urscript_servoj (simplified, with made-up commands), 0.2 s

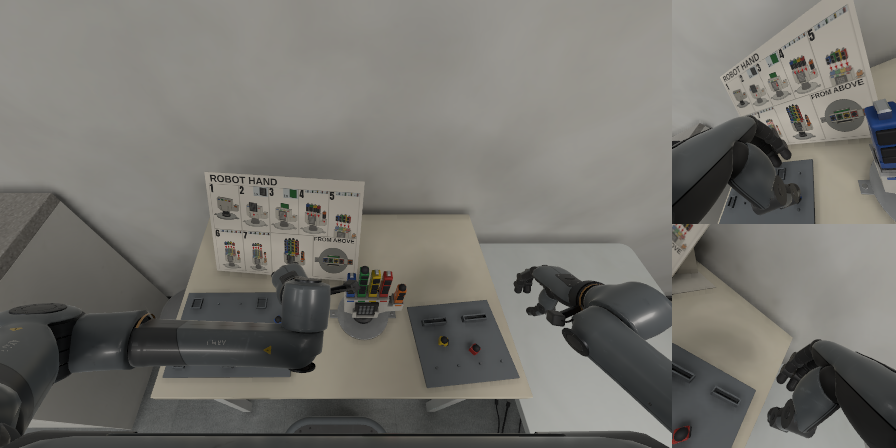R joints -36 59 -1 122 31 -39 29, 392 -425 177, -1 0 -100, 100 -1 -1, 33, tips 17 22 124, 26 71 125, 6 72 124, -13 40 67. L joints 33 42 -84 121 3 -99 119, 407 83 166, 0 0 -100, -87 -50 0, 33, tips 17 -22 123, 26 -72 125, 6 -71 125, -13 -40 67. Torso joints 852. Base. Head 0 53. Camera 125 -1 799, 61 0 -79, 0 -100 0
right: servoj([-0.6333, 1.0293, -0.0214, 2.1307, 0.5475, -0.6866, 0.5004])
right: rq_move(168)
right: set_thumb([0.017, 0.022, 0.124])
right: set_index([0.026, 0.071, 0.125])
right: set_middle([0.006, 0.072, 0.124])
right: set_ring([-0.013, 0.040, 0.067])
left: servoj([0.5678, 0.7411, -1.4663, 2.1110, 0.0549, -1.7218, 2.0739])
left: rq_move(167)
left: set_thumb([0.017, -0.022, 0.123])
left: set_index([0.026, -0.072, 0.125])
left: set_middle([0.006, -0.071, 0.125])
left: set_ring([-0.013, -0.040, 0.067])
set_torso([0.852])
set_base([0.000, 0.000, 0.0000])
set_head([0.0006, 0.9179])

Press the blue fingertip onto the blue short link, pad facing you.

right: servoj([-0.6312, 1.0277, -0.0244, 2.1282, 0.5454, -0.6859, 0.5001])
right: rq_move(167)
right: set_index([0.025, 0.071, 0.125])
right: set_middle([0.006, 0.071, 0.124])
left: servoj([0.4817, 0.7540, -1.4627, 1.9946, 0.0249, -1.6697, 2.2016])
left: rq_move(169)
left: set_index([0.025, -0.071, 0.124])
set_torso([0.853])
set_base([0.000, 0.000, 0.0002])
